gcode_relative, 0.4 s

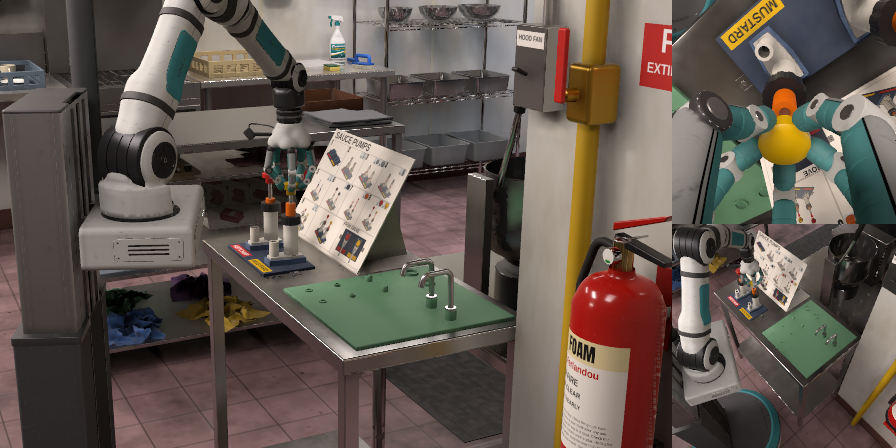R 353 459 201, 1 0 -100, 93 36 1, 31, tips 0 -23 145, 22 -7 145, 14 19 146, -14 20 146, -22 -7 146. Base. Camera 297 -1760 756, 7 96 -28, 100 -7 0

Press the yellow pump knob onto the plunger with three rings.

G91 G1 X0.0 Y0.0 Z0.0 A0.0 B0.0 C0.0 S150.0
M100 (thumb) 0.0 -77.5 12.2
M100 (index) 109.2 -35.8 -3.8
M100 (middle) 48.3 66.9 18.1
M100 (ring) -49.4 67.7 18.1
M100 (little) -110.3 -36.1 -3.4
